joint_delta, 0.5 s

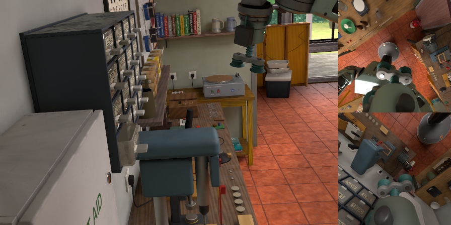R joints 161 0 -47 59 22 -102 -77, 415 -519 1516, -4 -20 -98, -18 96 -19, 40. L joints 164 -10 47 50 -13 -113 59, 383 -58 1532, 0 0 -100, 0 -100 0, 40. Torso joints 739. Camera 1064 -27 1700, -61 -72 -32, -74 67 -8

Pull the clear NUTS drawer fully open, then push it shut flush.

R483384513688425842394500 L500501500501500500500500
